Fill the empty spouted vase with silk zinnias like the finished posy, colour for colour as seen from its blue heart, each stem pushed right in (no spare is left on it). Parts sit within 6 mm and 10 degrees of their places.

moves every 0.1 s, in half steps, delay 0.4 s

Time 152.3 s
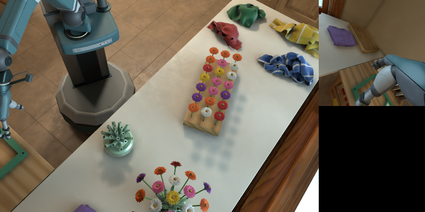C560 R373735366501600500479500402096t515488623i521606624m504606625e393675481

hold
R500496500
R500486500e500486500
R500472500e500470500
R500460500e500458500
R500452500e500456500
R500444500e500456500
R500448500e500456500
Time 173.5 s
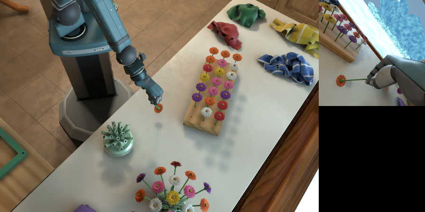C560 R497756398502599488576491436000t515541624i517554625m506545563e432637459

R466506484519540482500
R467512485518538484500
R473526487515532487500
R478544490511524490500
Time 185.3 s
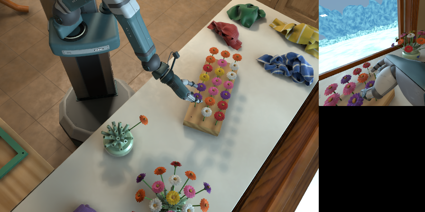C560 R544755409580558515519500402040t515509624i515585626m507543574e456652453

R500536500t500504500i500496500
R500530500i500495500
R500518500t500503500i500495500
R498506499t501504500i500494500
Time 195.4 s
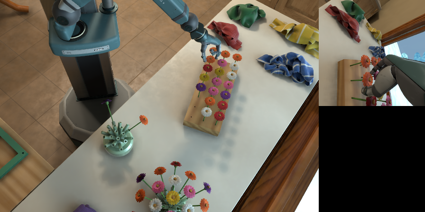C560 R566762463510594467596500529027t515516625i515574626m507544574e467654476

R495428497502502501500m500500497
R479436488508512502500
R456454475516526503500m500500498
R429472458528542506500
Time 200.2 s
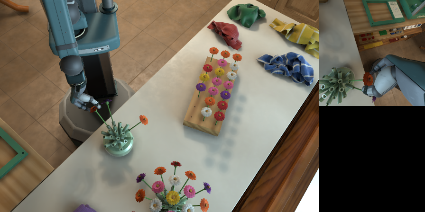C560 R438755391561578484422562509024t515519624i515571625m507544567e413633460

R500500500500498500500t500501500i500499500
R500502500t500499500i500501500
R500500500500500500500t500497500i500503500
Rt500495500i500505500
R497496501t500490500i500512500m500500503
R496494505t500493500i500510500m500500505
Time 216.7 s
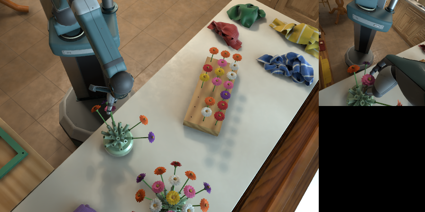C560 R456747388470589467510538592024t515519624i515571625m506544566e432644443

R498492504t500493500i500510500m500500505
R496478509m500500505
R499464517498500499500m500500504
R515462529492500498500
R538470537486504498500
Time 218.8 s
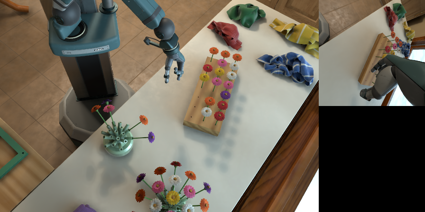C560 R524745423492580441576544549040t515509624i515584625m506544574e444640468

R574532536512516468500
R545534523509510480500
R519522511505504489500
R506508505
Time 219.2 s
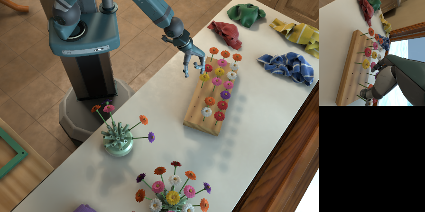C560 R547749433507585448593514535040t515509624i515584625m506544574e454645469

hold
hold
R500516500t500506500i500494500
R501532498
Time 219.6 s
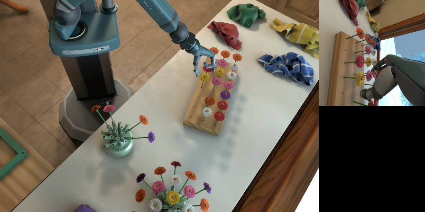C560 R556755437514587452596500529040t515509624i515584625m506544574e458648469

R501538498i500494500
R501532498t500504500i500495500
R500518500t500503500i500495500
Rt500503500i500495500
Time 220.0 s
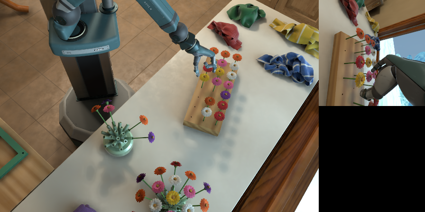C560 R556757437515587452596500529036t515512624i515581625m506544574e460650468

Rt500504500i500496500
Rt500501500i500499500
Rt501504500i501496500m500500499
R498496499m500500497
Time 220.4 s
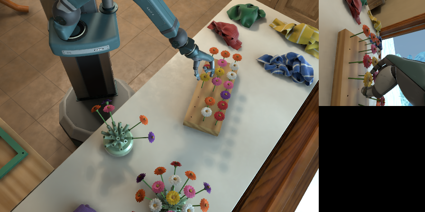C560 R556762437515587452596500529027t515517624i515574625m506544574e462652468

R498482499t501505499i501494499
R500464500t500506499i500494499m500500497
R500440500m500500497
R495426497500500500500m500500497
R476432485500504500500t500505500m500500497
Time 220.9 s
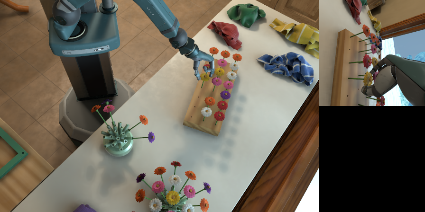C560 R556761437515587452596500529026t515518624i516573625m506544571e462651468

R454446470500508500500
R427460453501512503500
R409470440501516503500
R399478433501520503500
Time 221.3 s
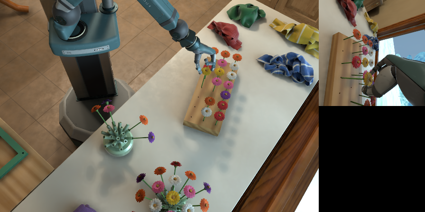C560 R554748436514587452596500528025t515519624i515573625m506544568e454645470

R396482430501522503500
R396484430501522503500
R395484427499524502500
R395484427499524502500
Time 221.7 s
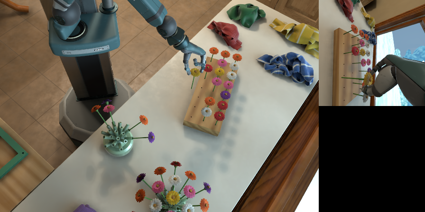C560 R537741425508587451598501518024t515519624i515572625m506544567e441638469

R395486427501526503500t500505499i501494499
R394486424501528503500
R395486423499528502500
R395486423499528502500
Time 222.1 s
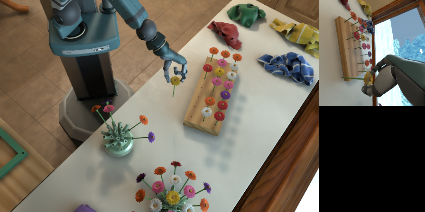C560 R515737411500587451600501501024t515519624i515572625m506544567e429633470

R396486421499528502500
R396488419498530499500
R397488417498530499500
R399488418497528501500
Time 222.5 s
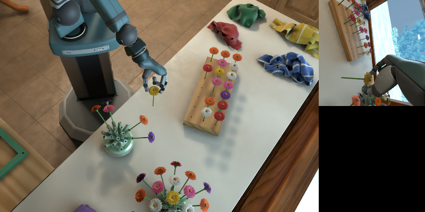C560 R494734397490587453598502482023t515519624i515572625m506544567e420631472

R406488421497526501500
R424490436496522498500
R445494452498516499500
R469498472497508501500
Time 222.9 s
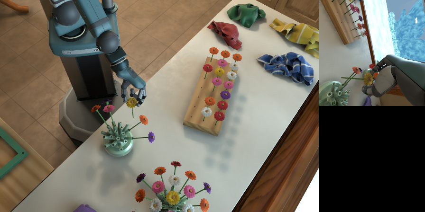C560 R473732381480587455592501462023t515519624i515571625m506544567e416631471

hold
hold
hold
hold
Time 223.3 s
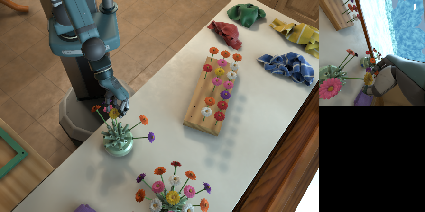C560 R462730372476587457587500451023t515520624i515571625m506544567e415631469

hold
R498508499
R497516497500502500500
R499522497
R501526498
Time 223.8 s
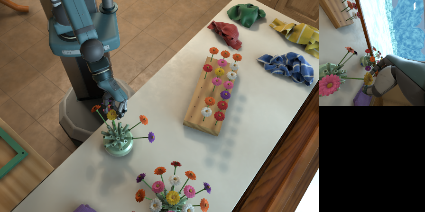C560 R461730371476586456587500451023t515520624i515571625m506544567e415631469

R500534500
R500538500
R500538500
R500532500
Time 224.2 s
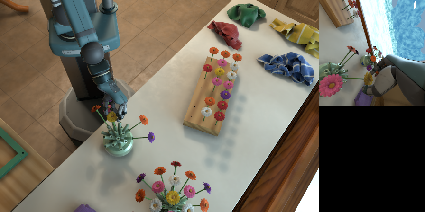C560 R461734371475587456587500451023t515520624i515571625m506544567e416632466

R499518502
hold
hold
R500500500
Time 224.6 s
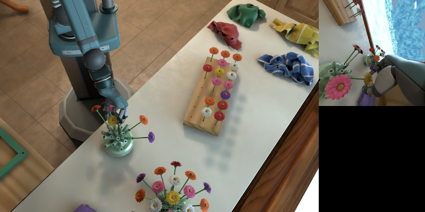C560 R461742371475587456587500451023t515520624i515571625m506544567e419633462

Rt499504500i500497500
Rt500501500i500499500
R500502500t500499500i500501500
Rt500497500i500503500
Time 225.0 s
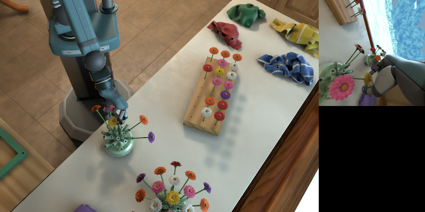C560 R461743371475587456587500451023t515520624i515571625m506544567e419634461

R500498500t500495500i500505500
R500494500t500489500i500511500m500500503
R500490500t500492500m500500505
R500476500m500500506
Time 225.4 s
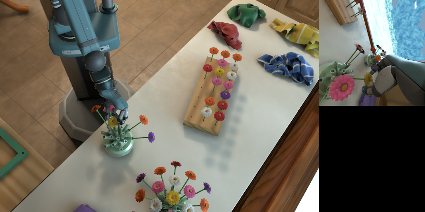C560 R461743371475587456587500451025t515518624i515573625m506544567e419634461

R504460502499500497500t500499500
R520458514503502493500m500500503
R541464526506504487500
R568480538510506478500
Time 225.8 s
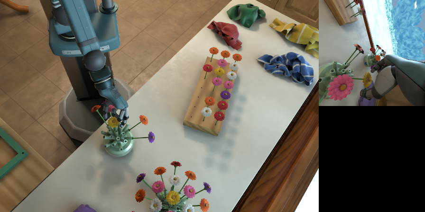C560 R461741371475587456587500451039t515509624i515584625m506543571e418633463

R589494550515508472500
R601506558518508471500
R605510559519508469500
R607514560521508470500
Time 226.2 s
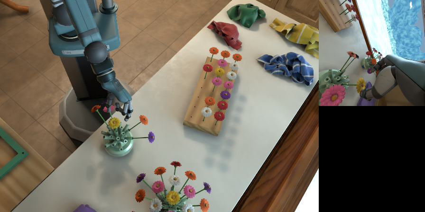C560 R469733376483590460585493448040t515509624i515584625m506543574e417632468

R607516560522510471500
R607518558524510472500
R607518558524510472500
R607518558524510472500
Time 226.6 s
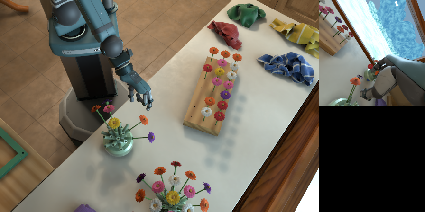C560 R491735388501596473579483441040t515509624i515584625m506543574e421632467

R607520560526510472500
R607520560528512473500
R607522560530512474500
R606522558529512476500
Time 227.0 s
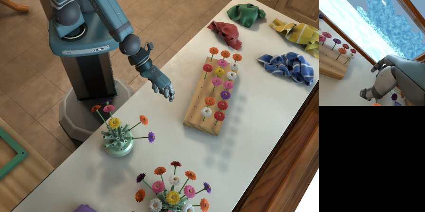C560 R513739400519598490571479432040t515509624i515584625m506543574e430635464

R606524558531512477500
R605526559532512478500
R603528559532512479500
R600530555531512481500
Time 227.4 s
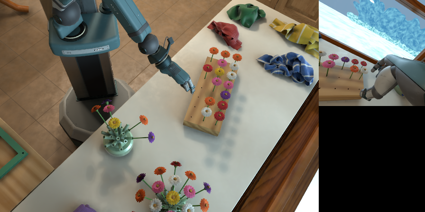C560 R536743412536593507561483423040t515509624i515584625m506543574e442640462

R591534551530512483500
R568536538522510486500
R540534523513506491500
R517522510
